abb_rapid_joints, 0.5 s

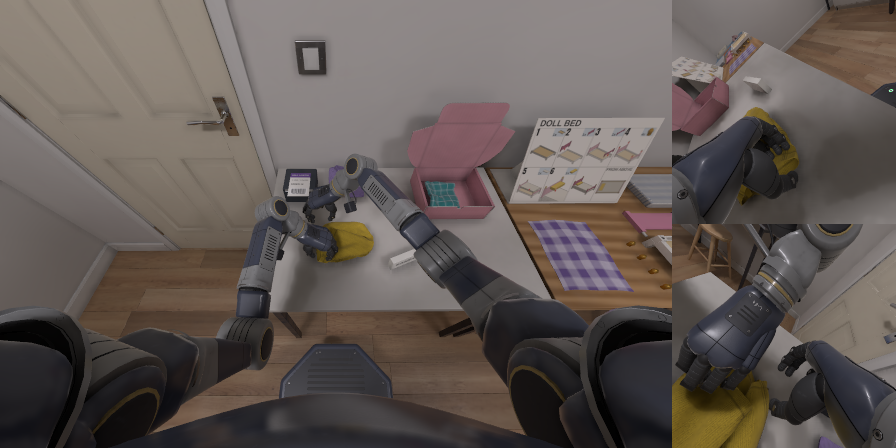R joints -1 51 -42 44 65 -71 -67, 552 49 855, 0 0 -100, 1 100 0, 42, tips 14 18 124, 24 75 125, 6 75 125, -9 41 66, -21 39 59. L joints -17 21 14 73 32 -93 -90, 440 51 801, 0 0 -100, 9 100 0, 34, tips 15 -23 124, 21 -71 125, 4 -72 125, -12 -69 122, -27 -71 110. Torso joints 638. Base. Head 0 56. Camera 105 0 1487, 56 0 -83, 0 -100 0
T_ROB_R: MoveAbsJ [-1.1,51.3,-41.8,44.2,65.2,-70.7,-67.4], vmax, fine, tool0;
T_ROB_R: g_MoveTo 42.2;
T_ROB_R: Set_thumb [14.5,18.1,124.2];
T_ROB_R: Set_index [24.0,75.2,125.0];
T_ROB_R: Set_middle [6.2,75.4,125.2];
T_ROB_R: Set_ring [-9.5,40.6,66.2];
T_ROB_R: Set_little [-21.1,38.6,59.5];
T_ROB_L: MoveAbsJ [-16.8,20.9,13.9,73.1,32.4,-93.5,-89.5], vmax, fine, tool0;
T_ROB_L: g_MoveTo 33.8;
T_ROB_L: Set_thumb [15.2,-22.9,123.8];
T_ROB_L: Set_index [20.9,-71.3,125.4];
T_ROB_L: Set_middle [4.2,-72.1,125.2];
T_ROB_L: Set_ring [-12.3,-69.1,121.8];
T_ROB_L: Set_little [-27.4,-70.8,109.6];
Set_torso [637.6];
Set_base [0.0,0.0,0.0];
Set_head [0.0,56.0];

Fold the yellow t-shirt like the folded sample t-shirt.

T_ROB_R: g_MoveTo 42.5;
T_ROB_R: Set_thumb [14.6,18.2,124.2];
T_ROB_R: Set_index [24.0,75.3,125.0];
T_ROB_R: Set_middle [6.1,75.0,125.2];
T_ROB_R: Set_ring [-9.5,40.6,66.4];
T_ROB_R: Set_little [-20.8,38.6,59.5];
T_ROB_L: MoveAbsJ [-16.2,20.8,14.0,73.1,32.1,-93.8,-90.0], vmax, fine, tool0;
T_ROB_L: g_MoveTo 16.8;
T_ROB_L: Set_thumb [16.3,-37.6,120.8];
T_ROB_L: Set_index [20.8,-62.3,123.7];
T_ROB_L: Set_middle [3.9,-68.0,124.5];
T_ROB_L: Set_ring [-12.7,-65.8,121.4];
T_ROB_L: Set_little [-27.5,-67.6,109.6];
Set_base [0.0,-0.1,0.0];
